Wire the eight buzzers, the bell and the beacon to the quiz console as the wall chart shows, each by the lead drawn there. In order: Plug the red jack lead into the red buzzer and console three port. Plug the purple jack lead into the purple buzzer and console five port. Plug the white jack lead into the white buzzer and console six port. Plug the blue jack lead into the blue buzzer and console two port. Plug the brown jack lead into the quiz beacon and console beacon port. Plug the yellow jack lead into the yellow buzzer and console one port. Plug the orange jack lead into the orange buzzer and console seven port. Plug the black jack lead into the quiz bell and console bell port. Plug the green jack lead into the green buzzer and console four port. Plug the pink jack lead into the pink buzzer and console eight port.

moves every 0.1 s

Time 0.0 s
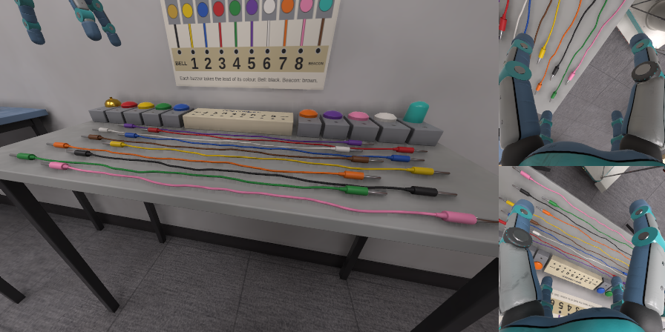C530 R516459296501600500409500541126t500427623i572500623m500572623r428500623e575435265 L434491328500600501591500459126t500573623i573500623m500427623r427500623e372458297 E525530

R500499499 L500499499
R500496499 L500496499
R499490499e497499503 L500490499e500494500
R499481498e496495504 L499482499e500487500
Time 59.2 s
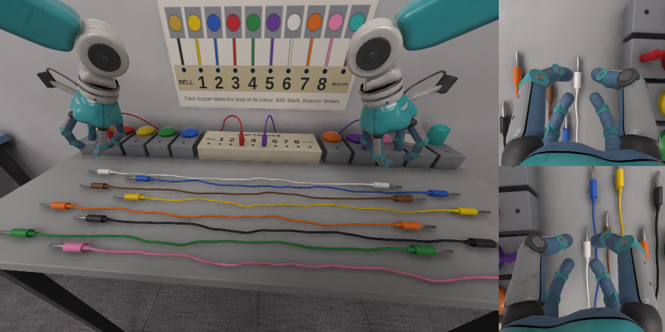C535 R574550330553585495433538437034t500476623i523500623m500523623r477500623e597466295 L410550343447585504443461573034t500524623i524500623m500476623r476500623e399465293 E500535

R499524498497496495500 L493524499497504506500
R500517498 L496516498
R500509498 L498508498
R499503499500500500500 L500503499
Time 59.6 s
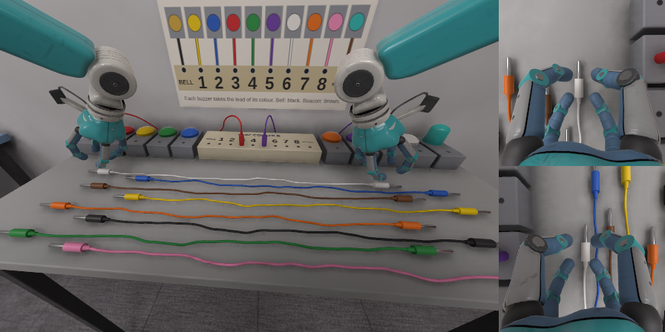C535 R574557330555583495435539434034t500476623i523500623m500523623r477500623e593472296 L408556343444583503446461575034t500524623i524500623m500476623r476500623e401470294 E500535

L500500499
hold
hold
R501502498 L500502499e503499501
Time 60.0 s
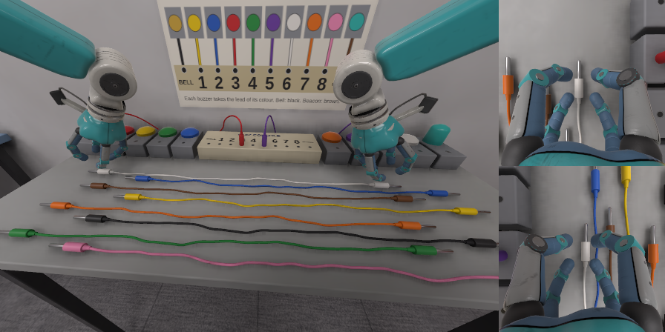C535 R574557330555583495436539434034t500476623i523500623m500523623r477500623e593472296 L408557343444583504446461575034t500524623i524500623m500476623r476500623e401471294 E500535

R501506497 L501506498
R501511496501501500500 L501510497
R501514496 L501513496
R501514497 L500514497
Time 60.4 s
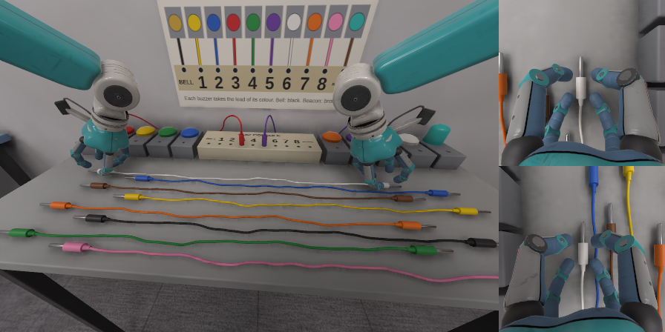C535 R574562329555583495435539435034t500476623i523500623m500523623r477500623e593475296 L409562342444583503446461575034t500524623i524500623m500476623r476500623e403473294 E500535

R500512498 L500512499
R500508498 L500508499
R501506499m500502501 L500505498
L500504499
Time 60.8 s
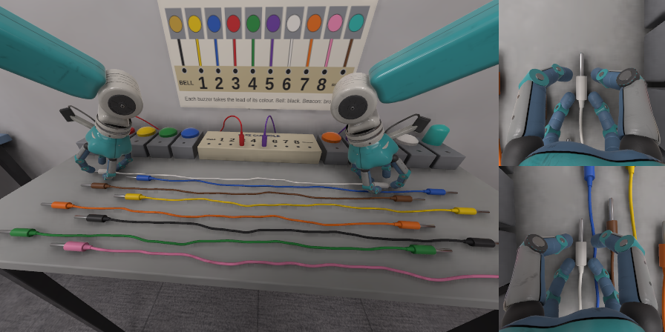C535 R574565329555583495435539435030t500476623i523500623m500520621r478500622e592478297 L409565342444583504446460574032t500524623i524500623m500479622r479500622e404476295 E500535

Rm500505503r498500501 Lm500497501r496500501
Rr497500501 L499503500500500501500m500496502
Rm500506504 Lr494500502
Rm500507504r496500502 L499503500500500500500m500495503
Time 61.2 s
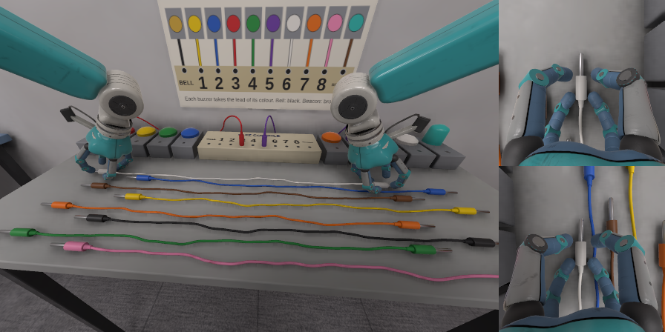C535 R574565329555583495435539435030t500476623i523500623m500520622r478500622e592478297 L409565342444583504446460574031t500524623i524500623m500479622r480500622e404476295 E500535

Rm500508504 Lm500494503r493500503
Rt500504500i497500501m500502503r501500502 Lt500496500i497500500m500499502r499500502
Rt500505500i496500501m500498502r503500501 Lt500495500i496500500m500502502r501500502
Rt500505500i495500500m500497501r504500501 Lt500495500i496500500m500502501r502500501
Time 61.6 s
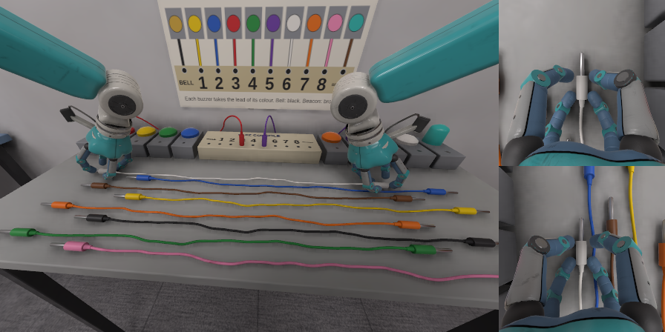C535 R573565329555584495435539435024t500480623i521500624m500517622r481500623e592478297 L409565342444583504446460574025t500520623i521500623m500482622r482500622e404476295 E500535

Rt500505500i494500500m500497501r505500500 Lt500495500i496500500m500503501r503500501
Rt500505500i494500499m500502501r499500500 Lt500495500i496500500m500497501r497500501
Rt500505500i494500500 Lt500495500i496500500r497500501
Rt500505500i494500500 Lt500495500i495500500
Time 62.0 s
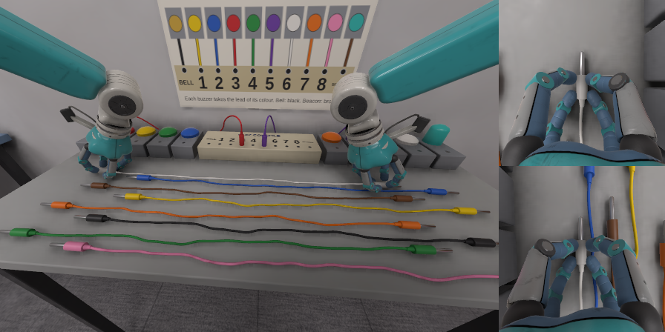C535 R574565329555583495435539435017t500486623i515500623m500516622r482500623e592478296 L409565342444583504446460574018t500514623i517500623m500483622r483500622e404476295 E500535

Rt500505500i495500500 L499502499t500495500i495500500
Rt500505500i494500500 Lt500495500i495500500
Rt500505500i494500500 Lt500495500i495500500
Rt500501500i494500500 Lt500500499i495500500
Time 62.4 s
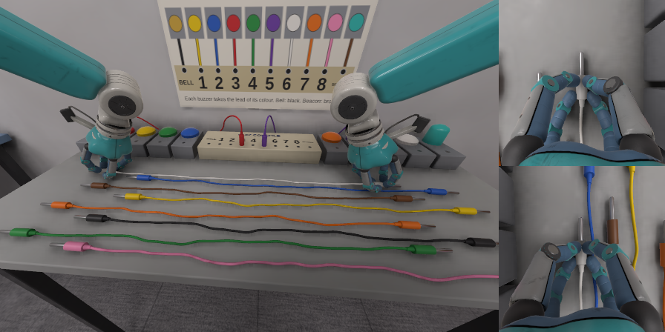C535 R574565329555583495435539435012t500490624i509500624m500516622r481500623e592478296 L409565342444583504446460574014t500510624i512500623m500483622r483500622e404476295 E500535

Lt500501499i495500500
R502504500t500508496i489500494m500493498r509500497 Lt500494497i493500497m500504499r504500499
R502504500500500499500 Lt500492497i491500495m500506498r506500498
R502503500r508500497
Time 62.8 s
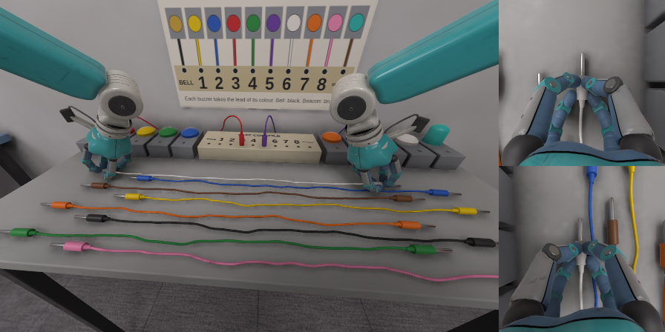C535 R574565329556583495435540435009t500492623i509500624m500515622r482500623e591478297 L409565342444583504446460574012t500508623i511500624m500483622r483500622e404476295 E500535

R501499500 L500498499r506500498
R500493500 L501492499
R499485500e501488501 L502484499i493500496m500506497r506500497
R497478499t500505497i491500495m500493497r508500497 L503477499t500496497i494500496r506500497
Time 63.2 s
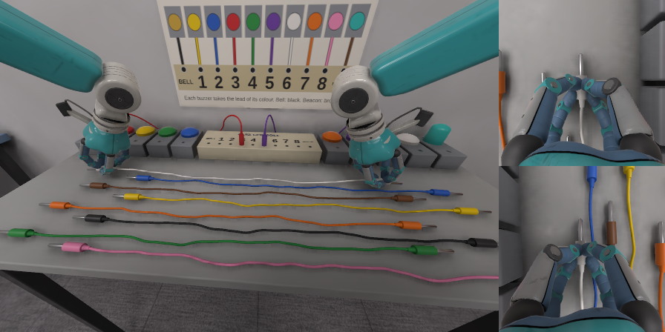C535 R573561329556583495435540435008t500494622i506500623m500515622r483500622e592476296 L409561341444583504446460574009t500506622i507500622m500483622r484500622e403473294 E500535

R496475499t500506497i490500494m500492496r509500496 L504475499t500495498i493500496m500508497r507500497
R496478500t500507496i489500493m500491495r510500495 L504478499t500494497i492500495m500509496r508500496
R498487500t500508496i487500493m500490495r511500495 L503487499t500493497i491500495m500510496r509500496
Rt500508495i486500492m500489494r512500494 L501495499t500493496i489500494m500511495r511500495
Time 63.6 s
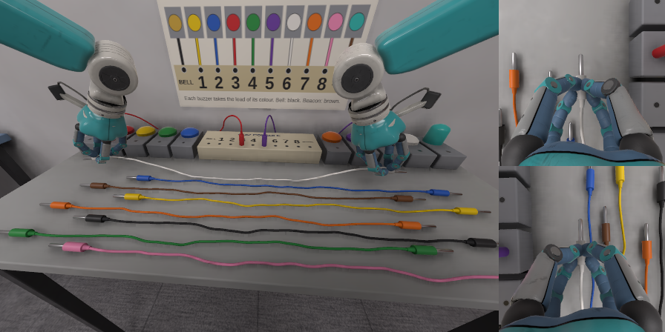C535 R572554329556583495435540435006t500494622i506500623m500514622r484500622e593471296 L411554341444583504446460574008t500505622i507500621m500484622r484500621e402468294 E500535

R499498499t500509495i485500491m500488494r513500494 Lt500492495i488500493m500512494r512500494
Rt500510494i484500490m500487493r514500493 Li487500492m500514493r512500494
Ri483500489m500485492r515500492 Lt500491494i486500491m500515492r513499493
Rt500511493i482500487m500484491r516500491 Lt500490493i485500490m500516491r514499492
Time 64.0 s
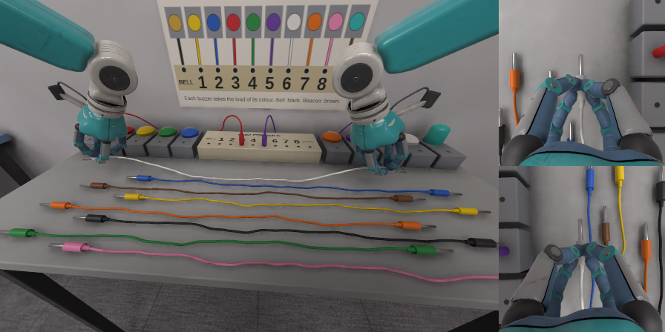C535 R572554329556583495435540435006t500495622i506500623m500514622r485500622e592470296 L411554341444583504446460574007t500505621i507500621m500484622r485500621e402468294 E500535

R501498499t500512492i481500486m500483490r517500490 L501497500t500489493i484500489m500517490r516499491
R502494499501501502500t500513492i480500486m500482490r518500490 L505494500501499499500t500489493i483500489m500518490r517499491
R504488500503502504500t500513491i479500485m500481489r520500489 L510488500502497496500t500488492i482500487m500519489r518499490
R507481501504504507500t500514491i478500484m500480488r521500488 L517480500503496493500i481500486m500520488r518499489
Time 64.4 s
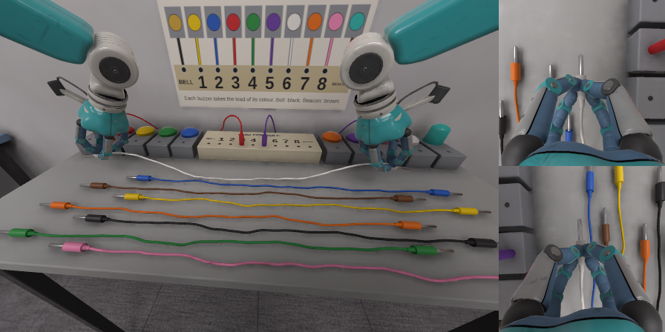C535 R573551329552585496432539438005t500495622i505500622m500514622r485500622e595469295 L414551342447585504443461572006t500504621i506500621m500485621r486500621e401467294 E500535

R510474502505506509500t500515490i477500483m500479487r522500487 L524474501505494491500t500487491i480500486m500521487r519499488e499482499
R513467503507507511500t500515489i476500481m500478485r523500485 L531467501506493489500t500486490i479500484m500522486r520499487
R516462504509508513500t500516489i475500481m500477485r524500485 L536462502507492487500i478500484m500523486r521499487
R516461503509508514500t500517488i474500479m500476483r525500484 L537461501507491486500t500485489i478500483m500523485r522499486
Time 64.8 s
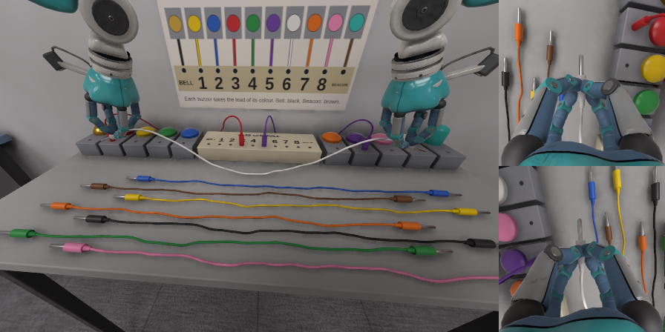C535 R578538331536593501420532450005t500496621i505500622m500514622r485500622e608460289 L428537343462592508429466562005t500504621i506500621m500485621r486500621e401459293 E500535

R516460503508508514500e532476474 L538461502507491486500r522499486
R516462504508508514500 L537463503507491486500r522499486
R516465505509508514500 L537465504507491486500r522499486
R516469507509508514500 L539469506507491485500t500486490m501523485r522499486e506488500
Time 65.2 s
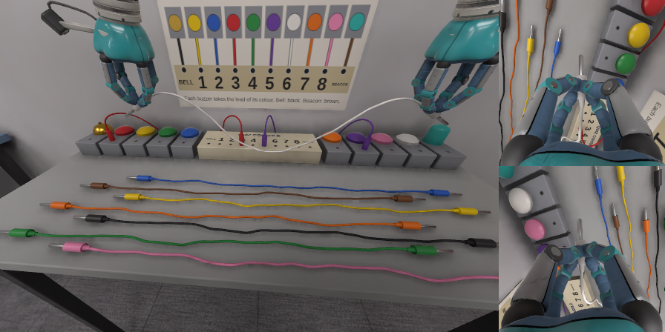C535 R585522333516598510409519463004t500496621i505500622m500514622r485500622e622451277 L445522345481597514415477548005t500503620i506500621m500485621r486500621e401452292 E500535

R517475510508508514500 L540475508507491485500m501523485r522499486e510491502
R517482514508509514500 L540482512507491486500m501523485r522499486
R517487516509509514500 L540487515507491486500m501523485r522499486
R517489517509508514500 L540489516507491486500m501523485r522499486
